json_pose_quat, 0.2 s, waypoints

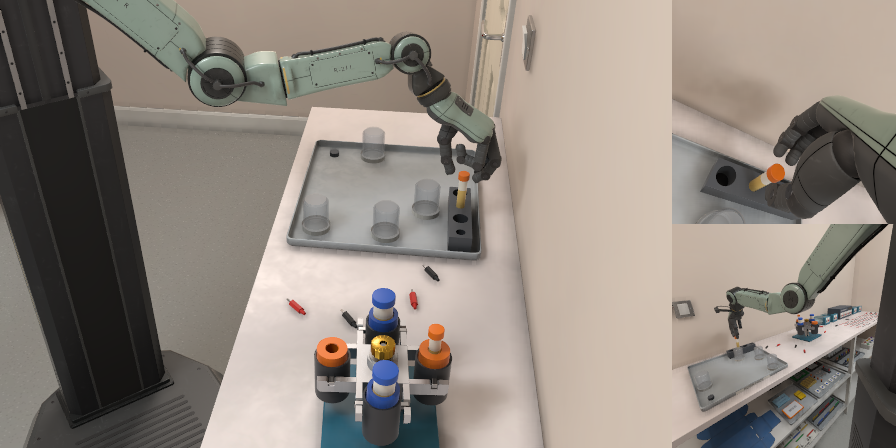R 425 646 133, 0 0 -100, 78 62 -1, 35, tips 19 29 148, 31 83 150, 8 83 150, -13 48 79. Base. Camera 1317 -233 883, -68 44 -58, 54 84 0
{"arm": {"position": [0.425, 0.646, 0.133], "rotation": [0.000, -0.434, -0.901, 0.003], "gripper": 0.035, "thumb": [0.019, 0.029, 0.148], "index": [0.031, 0.083, 0.150], "middle": [0.008, 0.083, 0.150], "ring": [-0.013, 0.048, 0.079]}, "base": [0.000, 0.000, 0.000]}

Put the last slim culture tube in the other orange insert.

{"arm": {"position": [0.425, 0.646, 0.124], "rotation": [0.000, -0.435, -0.901, 0.002], "ring": [-0.013, 0.049, 0.079]}}
